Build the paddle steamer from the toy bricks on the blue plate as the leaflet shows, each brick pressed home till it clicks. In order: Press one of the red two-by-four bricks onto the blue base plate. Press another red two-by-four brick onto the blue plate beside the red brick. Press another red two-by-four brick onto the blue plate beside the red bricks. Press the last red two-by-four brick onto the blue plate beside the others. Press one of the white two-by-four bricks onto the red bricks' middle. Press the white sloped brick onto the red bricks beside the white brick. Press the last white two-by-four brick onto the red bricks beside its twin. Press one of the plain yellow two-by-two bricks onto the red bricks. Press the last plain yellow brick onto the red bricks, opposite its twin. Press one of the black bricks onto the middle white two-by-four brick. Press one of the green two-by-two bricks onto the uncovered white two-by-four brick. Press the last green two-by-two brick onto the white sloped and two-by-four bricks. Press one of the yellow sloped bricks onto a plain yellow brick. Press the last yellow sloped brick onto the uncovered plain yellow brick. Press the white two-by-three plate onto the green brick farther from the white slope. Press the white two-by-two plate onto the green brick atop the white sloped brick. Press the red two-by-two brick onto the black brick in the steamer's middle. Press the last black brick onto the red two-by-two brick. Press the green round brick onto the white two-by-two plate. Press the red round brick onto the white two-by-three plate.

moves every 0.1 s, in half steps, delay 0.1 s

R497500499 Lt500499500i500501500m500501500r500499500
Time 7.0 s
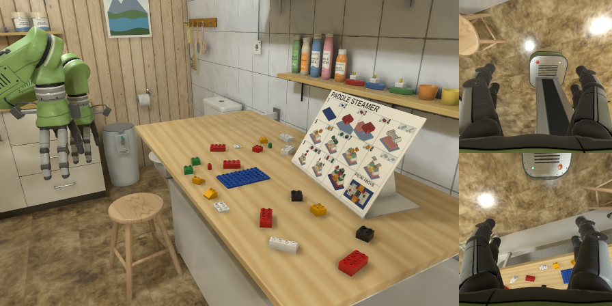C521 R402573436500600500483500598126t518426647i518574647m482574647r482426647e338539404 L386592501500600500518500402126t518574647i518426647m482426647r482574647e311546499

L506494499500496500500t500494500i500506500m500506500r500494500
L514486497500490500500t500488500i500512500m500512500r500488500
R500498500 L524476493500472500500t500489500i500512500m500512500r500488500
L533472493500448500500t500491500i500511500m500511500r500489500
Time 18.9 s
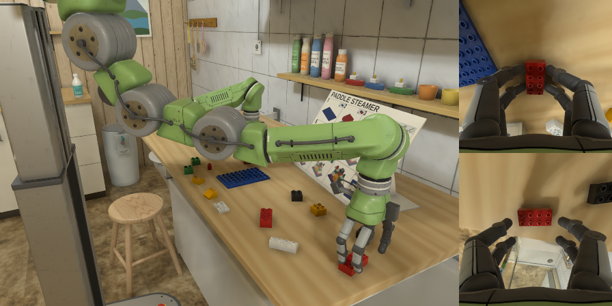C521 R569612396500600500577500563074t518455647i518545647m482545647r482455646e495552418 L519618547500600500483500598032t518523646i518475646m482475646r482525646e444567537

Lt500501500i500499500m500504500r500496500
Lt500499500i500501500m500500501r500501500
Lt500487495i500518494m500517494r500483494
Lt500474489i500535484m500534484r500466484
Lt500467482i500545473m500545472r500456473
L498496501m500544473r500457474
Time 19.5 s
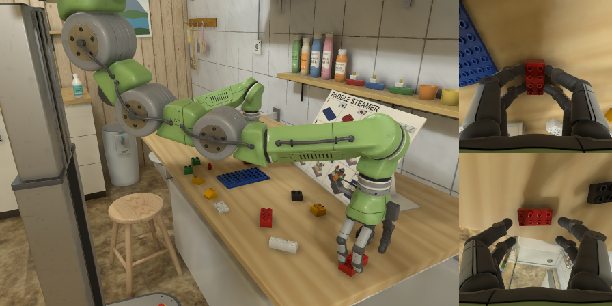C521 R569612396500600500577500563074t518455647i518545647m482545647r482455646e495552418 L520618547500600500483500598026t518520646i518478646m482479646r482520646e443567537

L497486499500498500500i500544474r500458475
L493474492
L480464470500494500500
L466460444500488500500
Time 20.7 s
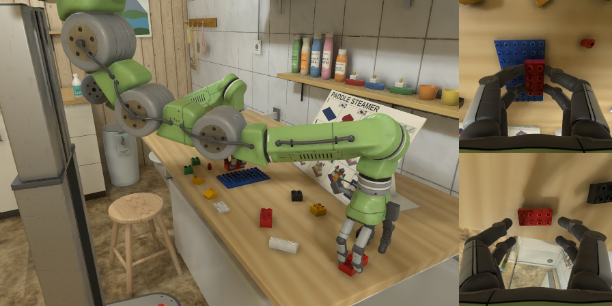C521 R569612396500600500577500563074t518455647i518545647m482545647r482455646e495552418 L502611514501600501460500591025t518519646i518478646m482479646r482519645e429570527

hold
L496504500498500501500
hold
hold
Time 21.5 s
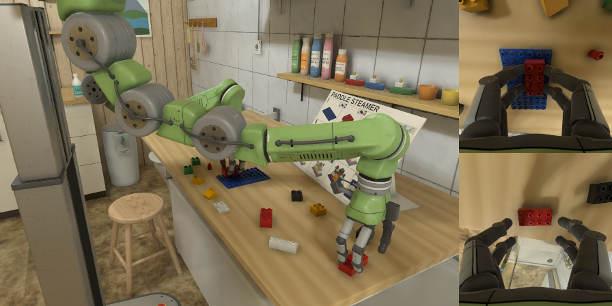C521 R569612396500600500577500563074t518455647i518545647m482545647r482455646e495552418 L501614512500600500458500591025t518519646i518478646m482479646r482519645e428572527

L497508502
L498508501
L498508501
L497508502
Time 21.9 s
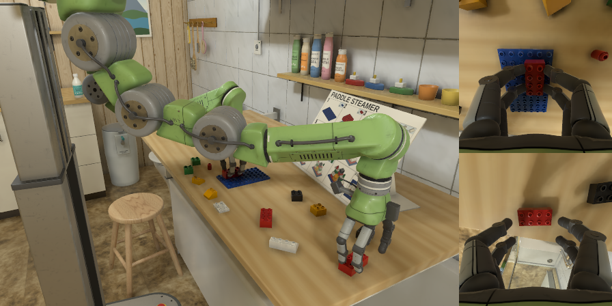C521 R569612396500600500577500563074t518455647i518545647m482545647r482455646e495552418 L501616512500600499458501591025t518519646i518478646m482479646r482519645e428573527

L497510502
L497512502
L497516502
L497518502
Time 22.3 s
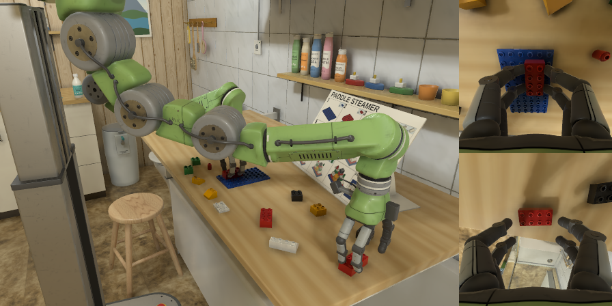C521 R569612396500600500577500563074t518455647i518545647m482545647r482455646e495551418 L501616512500600499458501591025t518518645i518478646m482479646r482519645e428573527

L497520502
L497520502
L496522500
L496526500
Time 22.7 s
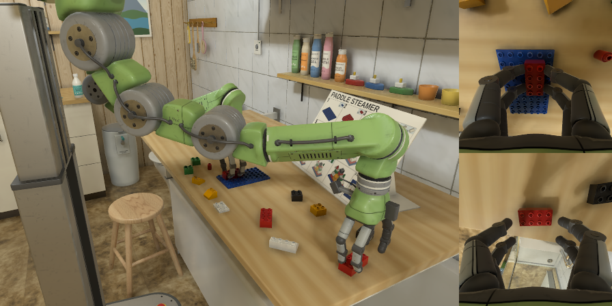C521 R569612396500600500577500563074t518455647i518545647m482545647r482455646e495551418 L501617512500600499458501591024t519519645i518478645m482479646r482519645e428574527

hold
hold
R500512500 L497512502t500476489i500534483m500534483r500467483
R498524501500502500500t500503500i500497500m500497500r500503500 L497500502t500491497i500513496m500513496r500488496
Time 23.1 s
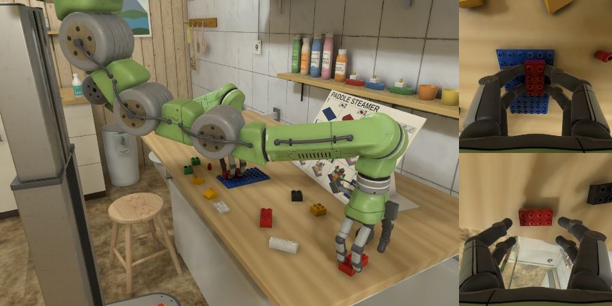C521 R569612396500600500577500563074t518455647i518545647m482545647r482455646e495551418 L501617512501600499458501591024t519519645i518479645m482479645r482520645e428574527

R498528501t500505500i500495500m500495500r500505500 L497500502t500501500i500500501m500500501r500500501
R497522502t500505500r500505500 L496500500t500501500i500499500m500499500r500501500
R496512500t500505500i500495500m500495500r500505500 Lt500501500i500499500m500499500r500501500
R494506501t500505500i500495500m500495500r500505500 L496498500t500501499i500499499m500499499r500501499
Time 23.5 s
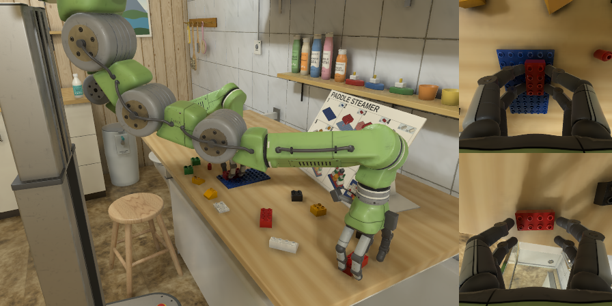C521 R569617396500600501578500563066t518459647i518541647m482541647r482459646e495553418 L502617512500600499458501591029t519521646i518476646m482477646r482522646e428574527

R497500502t500505500i500495500m500495500r500505500 L496484500t500503500i500498500m500498500r500502500
Rt500500499i500500499m500495500r500505500 L496468505500502500500m500498500r500502500
Rt500499500m500495500r500505500 L494452529500506500500i500499500
Rm500495500r500505500 L487448558500510500500t500504500i500498500m500497500r500504500
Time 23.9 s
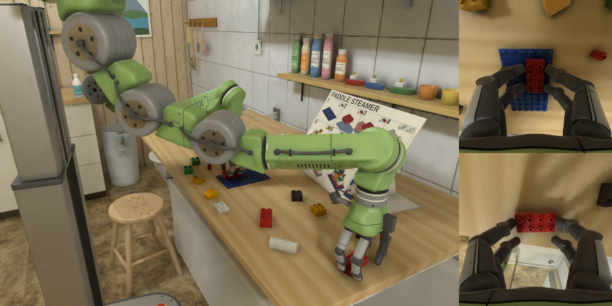C521 R569618396500600500578500563061t518462647i518539647m482536647r482465646e495554418 L501614512500600499459501591033t519524645i518475646m482475646r482524646e428572527

Rm500495500r500505500e502500499 L481454592500516500500t500504501i500497501m500497501r500504501e477454525
Ri500500501m500495500r500505500e502502499 L474468616500522500500r500504501e472456528
Rm500495500r500505500 L472482629500524500500t500502501
Rm500495500r500505500 L471494631503524501500m500499500
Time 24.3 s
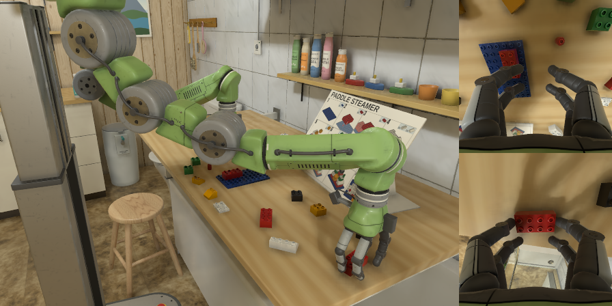C521 R569618396500600501578500563063t518461647i518539646m482531647r482469647e495554418 L498605525500600499467501594039t519527646i518472646m482473646r482527646e423564531

Rm500495500r500505500 L471500631503524501500
Rm500495500r500505500 L471504631503526501500
Rm500495500r500505500 L472512629503526501500
Rm500495500r500505500 L474518623503522501500
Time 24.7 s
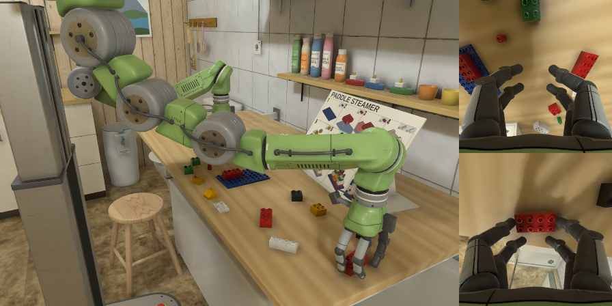C521 R569618396500600501578500563063t518461647i518540647m482524647r482476647e495554418 L492604556500600499486501599041t519529647i518472647m482471647r482528647e420562536

Rm500495500r500505500 L477524605502518499500
Rm500495500r500505500 L480530583502516499500
Rm500495500r500505500 L486530552
Rm500495500r500505500 L493524527503504501500
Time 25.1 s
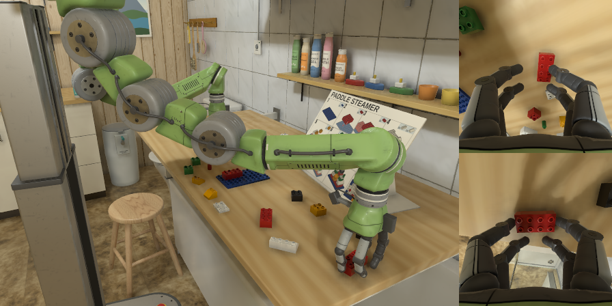C521 R569618396500600500578500563063t518461647i518540647m482518647r482482647e495554418 L487609577500600499500501600041t519529647i518472647m482471647r482529647e421562541

Rm500495500r500505500 L497512511
Rm500494500r500505500
Rm500494500r500505500 L497500499
Rm500494500r500505500
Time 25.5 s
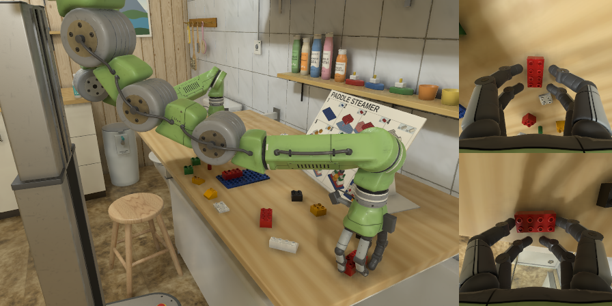C521 R569618396500600500578500563063t518461647i518540647m482513647r482487647e495554418 L487612581499600499502501600041t519529647i518472647m482471647r482529647e422563542

Rm500494500r500505500
Rm500495500r500505500
Rt500507499i500491499m500492496r500508497
Rt500521496i500471493m500475485r500525486
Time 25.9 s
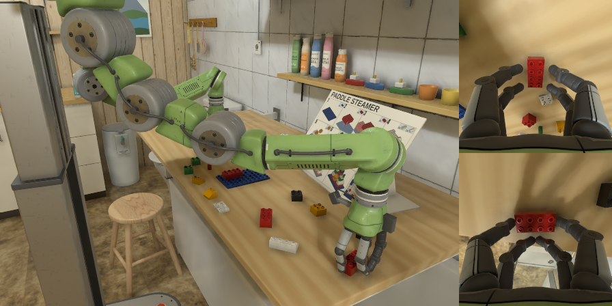C521 R569618396500600500578500563063t518461647i518540647m482507647r482492647e495554418 L486612580500600500502500600041t519529647i518472647m482471647r482529647e421563542

Rt500533490i500454483m500462471r500538472
Rt500536487i500450479m500459467r500541467
R497494502t500536487i500450479m500459467r500541467
R494482506m500459467
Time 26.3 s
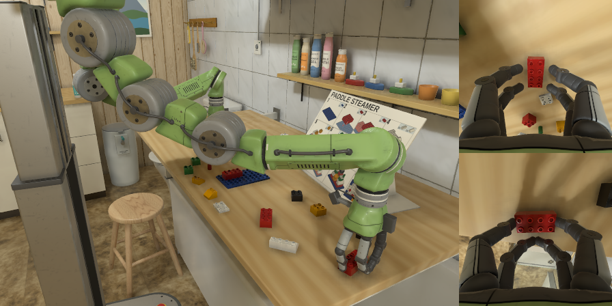C521 R569618396500600500578500563057t518464646i518537646m482504645r482495646e495554418 L486612580500600500502500600041t519529647i518472647m482471647r482529647e421563542

R490470515i500450478
R473462545500502500500
R452462578498504501500
R438466602498506501500
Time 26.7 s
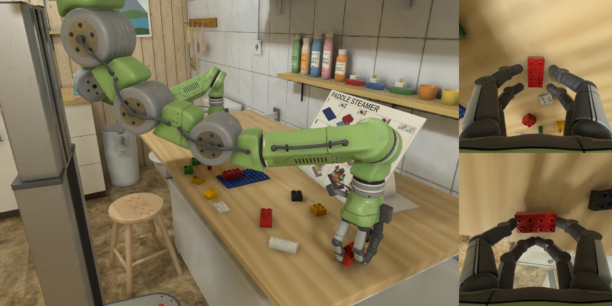C521 R567613400500600501578499562057t518465646i518537646m482504645r482495646e492556420 L487612580499600500502500600041t519529647i518472647m482471647r482529647e421563542

R434474614500508500500
R431482618501508502500
R431486618499506503500
R431490618499506503500
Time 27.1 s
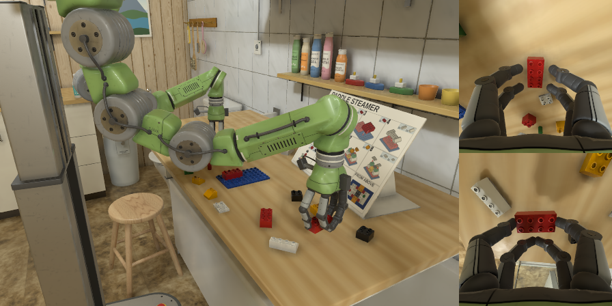C521 R553608422501600499581499558057t518465646i518537646m482504645r482495646e478564431 L486612581499600500502500600041t519529647i518472647m482471647r482529647e421563542

R431494618502508503500
R431496618502508503500
R429498619501508502500
R429500619501506502500
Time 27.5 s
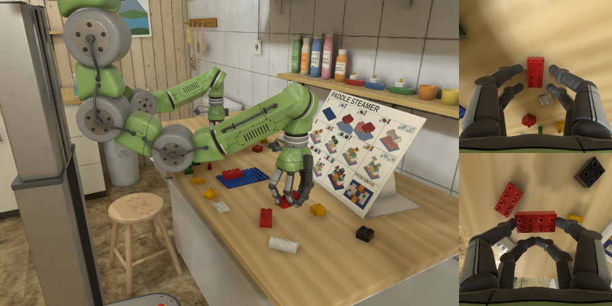C521 R541606443501600499584500554057t518465646i518537646m482504645r482495646e466568440 L486612581499600500502500600041t519529647i518472647m482471647r482529647e421563542

R431502618501506502500
R433506617499508503500
R432510615499508503500
R432514615501506502500
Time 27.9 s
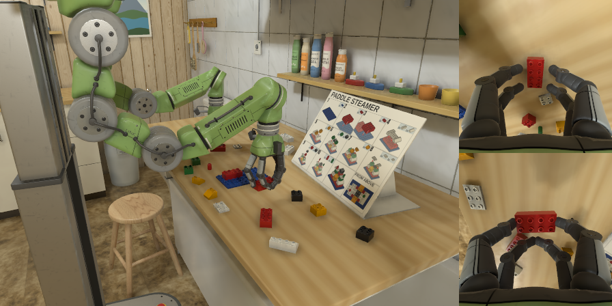C521 R525606471501600498587500549057t518465646i518537646m482504645r482495646e457571446 L486612581499600500502500600041t519529647i518472647m482471647r482529647e421563542

R434516611503506501500
R443520594501506502500
R453522575501504502500
R469522547
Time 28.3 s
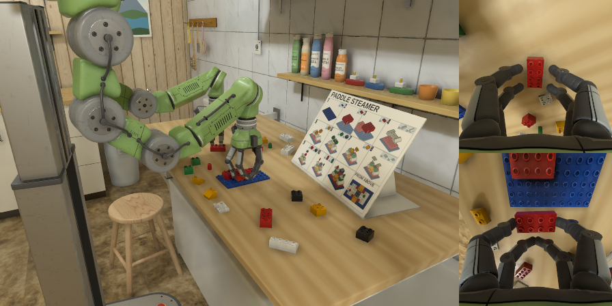C521 R512610493500600497589501545057t518465646i518537646m482504645r482495646e453574452 L486612581500600500502500600041t519529647i518472647m482471647r482529647e421563542

R483520523503502501500
R493512508
L499498498
hold
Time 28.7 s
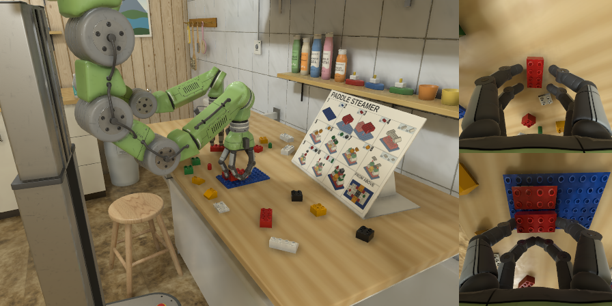C521 R507614500500600498590501544057t518465646i518537646m482504645r482495646e453577454 L486612581500600500502500600041t519529647i518472647m482471647r482529647e421563542

hold
hold
hold
R498500497
R500500496
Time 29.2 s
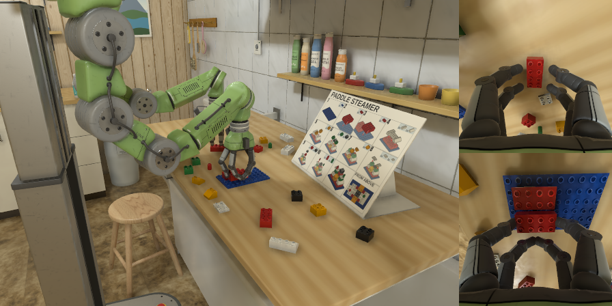C521 R507614500500600498590501544057t518465646i518537646m482504645r482495646e453577454 L486612581500600500502500600041t519529647i518472647m482471647r482529647e422563542

hold
hold
hold
R494502501502500499500 L501510497
R490504503503502498500 L501522497t500497500i500503500m500503500r500497500
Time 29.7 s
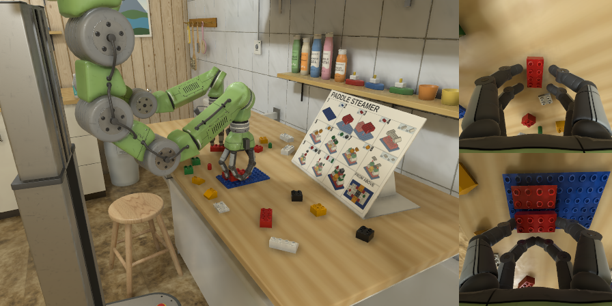C521 R508614500500600498590501544057t518465646i518537646m482504645r482495646e453577453 L486612581500600500502500600041t519529647i518472647m482471647r482529647e422563542

R493506504 L501526497t500495500i500505500m500505500r500495500
R497506502 L500522500501502497500t500495500i500505500m500505500
R498504501e499494498 L499514498t500495500i500505500m500505500r500495500e497510499
R497504499e499492498 L497506499t500495500i500505500m500505500r500495500e499504498
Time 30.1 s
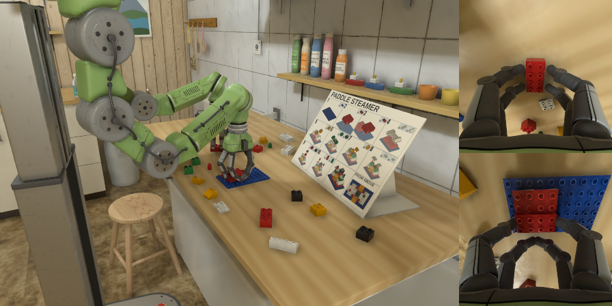C521 R507616501500600500590500543057t518465646i518537646m482504645r482495646e452579453 L487617581500600500503500600033t519524647i518475647m482475647r482525647e421566542

R497506499e500498500 L499500498t500498500i500505500m500505500r500495500
R498508497e500504500 Lt500494498i500509498m500508498r500492498
R498510497e500506500 Lt500481492i500527488m500526488r500475489
R499514498e500506500 Lt500470485i500541477m500540477r500460477
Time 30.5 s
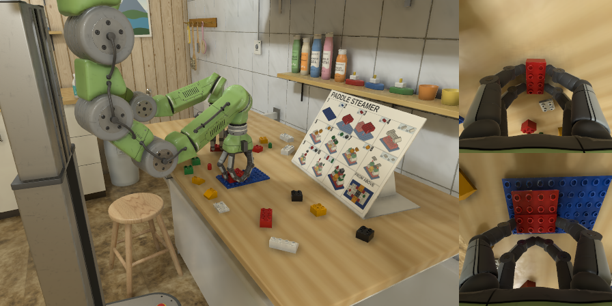C521 R506616501500600500590500543057t518465646i518537646m482504645r482495646e451578453 L487618581501600500503500600028t519522647i518478647m482478647r482522647e421566542

R499516498e500506500 L502500499t500467482i500545472m500544473r500456473
R498518497e496506498 Li500544473
R498522497498500501500 L503500501
R498524497 L503500501t500469484
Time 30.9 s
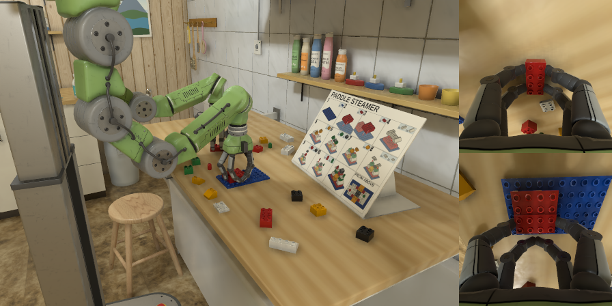C521 R507617501501600501590499543056t518464646i518536645m482504645r482495646e451579453 L487618580501600500503500600025t519520646i518479646m482480646r482520646e421567542

R498524497
R496526498 L502500499
Ri500452480
hold
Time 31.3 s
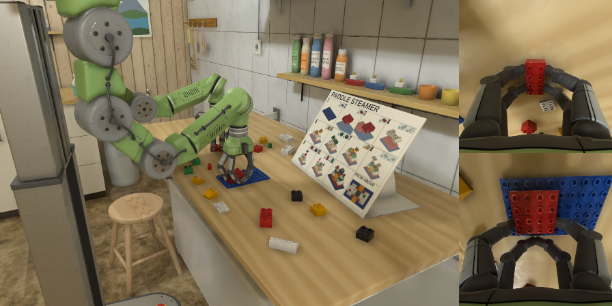C521 R507618501500600502590499543056t518463646i518536645m482504645r482495646e451579453 L487618581501600500503500600025t519520646i518479646m482479646r482520646e422567542

hold
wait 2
L504502502
L505502501
hold
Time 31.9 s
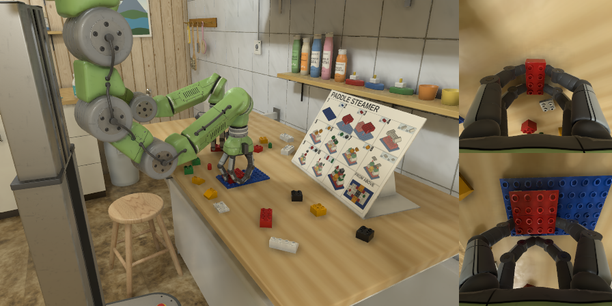C521 R507618501500600502590499543056t518463646i518536645m482504645r482495646e452579453 L488618581501600500503500600025t519520646i518479646m482479646r482520646e422567542

hold
hold
R495512496t500519496i500474494m500476487r500524487
R496500498t500499500i500499500m500499500r500501500 L500500500
R496500498i500500501m500501500r500499500 L501486497500498500500
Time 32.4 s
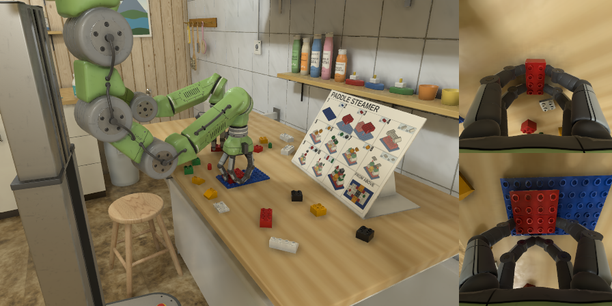C521 R507618501500600501590500543057t518463646i518537645m482504646r482494646e451579453 L488619581500600500503500600025t519520646i518479646m482479646r482520646e422567542

Rt500498500i500500501m500501499r500499499 L503470489
Rt500499500i500501500m500501499r500499499 L515454462500492500500
R495498496t500498500i500502500m500502499r500498499 L528446431500486500500
R498484497t500492500i500508500m500512500r500488500 L540450408502480499500
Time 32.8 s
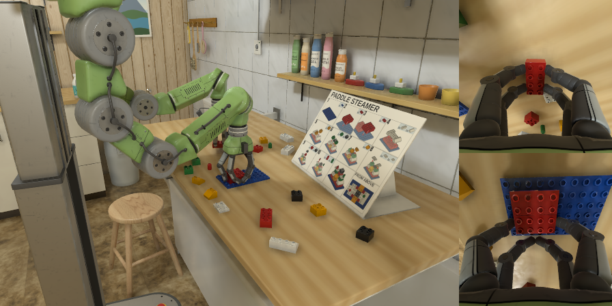C521 R507618501500600500590500543062t518461646i518539646m482507646r482492646e451579452 L490613578500600500500500600025t519520646i518479646m482480646r482520646e423565541

R500468496t500487501i500514501m500524501r500476501 L548462394500476500500
R505464485i500512501m500529501r500472501 L552474385500476500500
R512466468500502500500t500506501i500495501m500513501r500489501 L553482382500476500500
R525472435500508500500t500515500i500488500e501490495 L553490382498474501500e541492474
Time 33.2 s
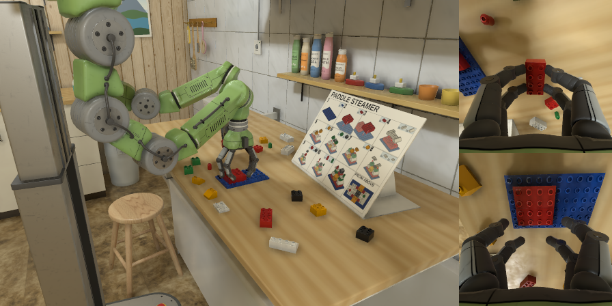C521 R507612499500600500590500543087t518449647i518551647m482530647r482469647e451576452 L501605554500600501483499598025t519520646i518479646m482480646r482520646e427563537

R535476404500516500500m500497500 L551496383497474499500
R539484383500526500500t500511500i500489500 L551506383499476498500
R539490374500536500500t500505500i500489500 L548518390499478498500
R534498370498542501500t500505500i500495500 L537532415499482498500
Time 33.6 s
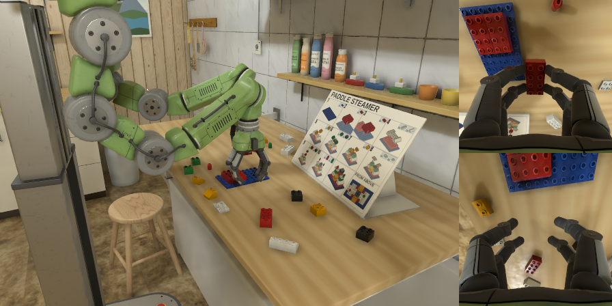C521 R515607479500600501595500530055t518466647i518537647m482530647r482471647e451573447 L512605530500600502465498594025t519520646i518479646m482480646r482520646e436562531

R529504369498546501500t500504500i500495500 L526540441499486498500
R521512371497544499500t500504499i500496499m500494499r500505499 L513538470
R514516375497540499500t500509498i500487497m500486497r500513497 L503528489
R507518390497528499500t500501500i500498500m500501500r500499500 L498516501
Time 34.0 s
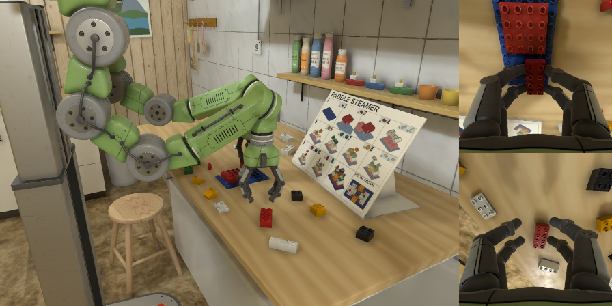C521 R521609451500600501600500499043t518471646i518530646m482527646r482473647e450574440 L517613519499600502457498590025t519520646i518479646m482480646r482520646e442566527

R502516411497518499500
R500514440m500508501
R500508463497504499500
R500504484
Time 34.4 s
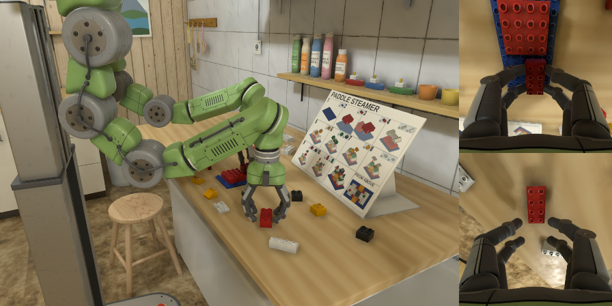C521 R522612435500600501599500488041t518472647i518528647m482528646r482472647e450576436 L517614519500600501458499591025t519520646i518479646m482480646r482520646e442567527

hold
Li500545472
hold
R497498499
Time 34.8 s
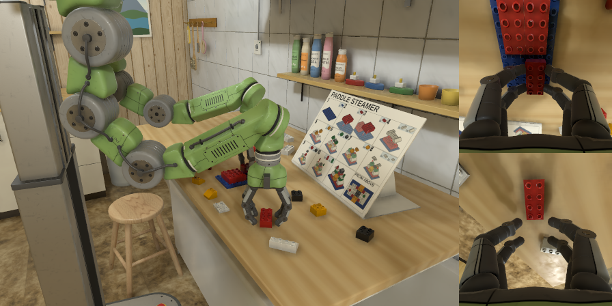C521 R523613434500600500599500487041t518471647i518528647m482529646r482471647e450577436 L517614519500600501458499591025t519520646i518479646m482480646r482520646e442567527

hold
L496500500
L496498500
L496498500
hold
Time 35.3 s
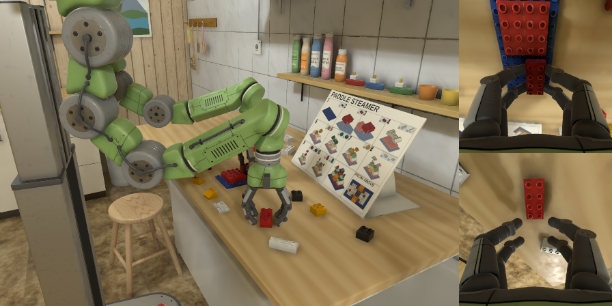C521 R522613433500600500599500487041t518471647i518528647m482529646r482471647e450577436 L517614519500600501458499591025t519520646i518479646m482480646r482520646e442567527

hold
hold
R498508501 L493502499497498499500
R499520503t500503500i500497500m500498500r500503500 L489506497496498500500
R498522504t500505500i500495500m500495500r500506500 L489508497
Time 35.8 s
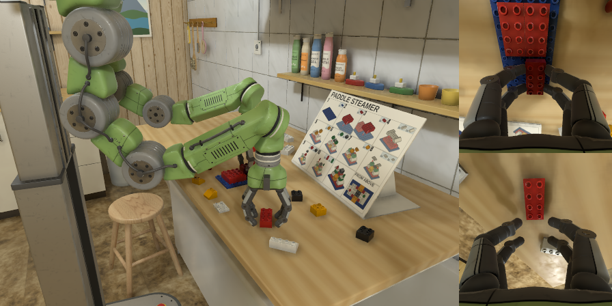C521 R522614433500600500599500487041t518471647i518528647m482529646r482471647e450577436 L516614519500600500457500590025t519520646i518479646m482480646r482520646e441567527

R498518501t500505500i500495500e497506499 L492506498
R498514501t500505500i500495500m500495500r500506500e497500499 L495506499
R498508501t500505500i500495500m500496500r500506500e497498499 L497506499
Rt500505500i500495500m500496500r500506500e499498498 L498506501
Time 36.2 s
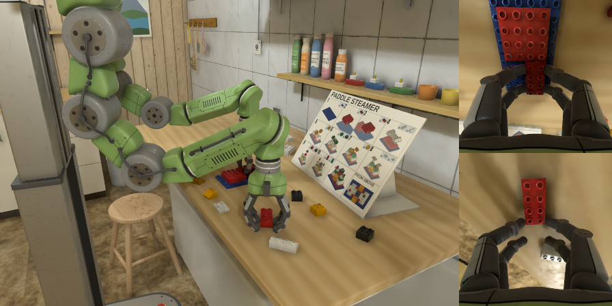C521 R523618434500600500599500487030t518477647i518523647m482524646r482478647e449579436 L515616518500600499457500590025t519520646i518479646m482480646r482520646e440568527

Rt500499500i500500499m500496500r500506500 L498506501
Ri500500499m500496500r500506499 L498510501
Rm500496500r500506499 L498512501
Rm500496500r500505500 L498514501
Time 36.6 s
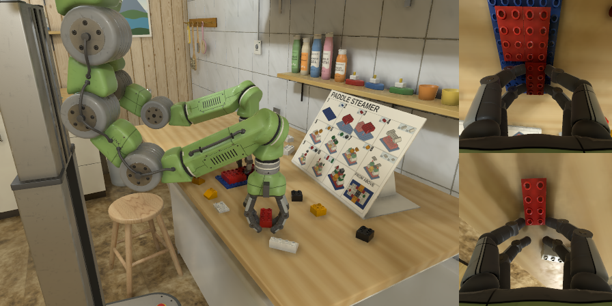C521 R522618434500600500599500487030t518477647i518523647m482520646r482484647e449578436 L515616518500600499457501590025t519520646i518479646m482480646r482520645e440568527

R501500502m500496500r500504500 L498518501
Rm500496500r500504500 L498522501
R503500501t500501500m500496500r500505500 L498524501t500469483i500544473
R503500501m500496500 L498522501
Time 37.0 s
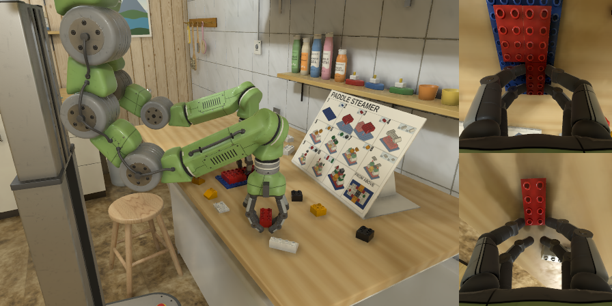C521 R522618434500600500599500487031t518476647i518523646m482515646r482490646e449578436 L515617518501600499457501590024t519520646i518480646m482480645r482520645e440569527

Rm500496500r500505500 L497524502
Rm500496500r500504500 L497524502
Rm500495500
Rm500495500
